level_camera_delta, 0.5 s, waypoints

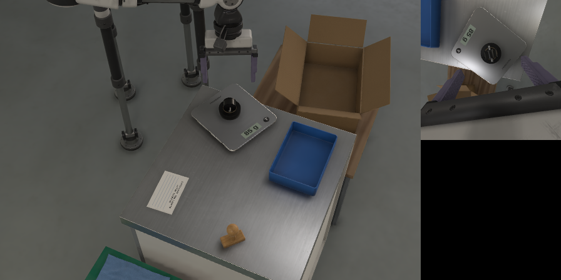R 9 1030 959, 0 96 -28, -100 0 1, 110. Camera 1885, -3 80 59, 100 4 0

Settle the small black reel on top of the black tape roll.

R501469508500500500500
